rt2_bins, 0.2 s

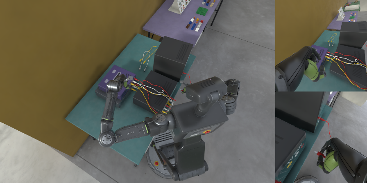R 403 -180 53, 7 31 -95, 69 -70 -18, 1, tips 18 34 106, 18 56 108, 6 46 62, -10 44 55, -22 42 51. L 381 336 418, -1 -42 -91, -100 1 0, 11, tips 18 -29 106, 17 -65 107, 6 -43 74, -10 -40 66, -21 -39 60. Base. Camera -252 436 1391, 49 -13 -86, -26 -96 0

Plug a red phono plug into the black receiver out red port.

0 128 128 128 128 128 128 255 128 128 128 128 128 128 128 128 128 128 128 128 128 128 128 128 128 128 128 128 128 227 128 128 128 128 128 128 128 128 128 128 128 128 128 128 128 128 128 128
